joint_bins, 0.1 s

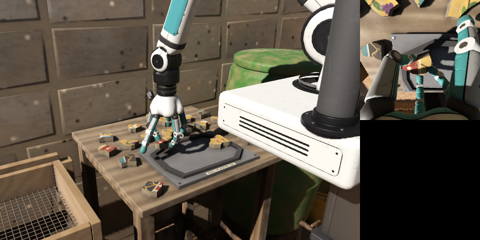R joints -18 38 120 0 23 163, 477 137 63, 0 0 -100, -81 -58 0, 41, tips 0 -28 147, 102 -33 137, 17 23 147, -18 24 146, -102 -33 138. Torso joints 790. Base. Camera -282 618 488, 76 -53 -37, -57 -82 1

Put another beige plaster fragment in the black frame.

128 129 128 127 127 131 42 128 128 128 128 128 128 128 128 128 128 128 128 128 128 128 128 128 128 128
